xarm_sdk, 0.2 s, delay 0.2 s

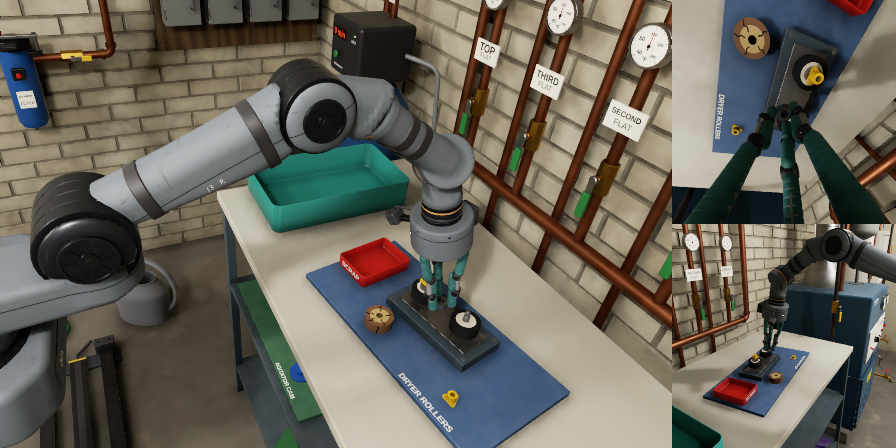R 750 32 966, 20 0 -98, 28 96 5, 24. Base. Camera 280 -504 1602, 34 74 -58, 92 -38 7
arm.set_servo_cartesian([749.9, 32.1, 965.9, 176.8, 11.3, 163.2])
arm.set_gripper_position(156)
base.move(0.0, 0.0, 0.0)

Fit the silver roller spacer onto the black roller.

arm.set_servo_cartesian([791.5, 1.2, 966.7, 176.5, 11.7, 163.1])
arm.set_gripper_position(0)
base.move(0.0, -0.2, 0.0)
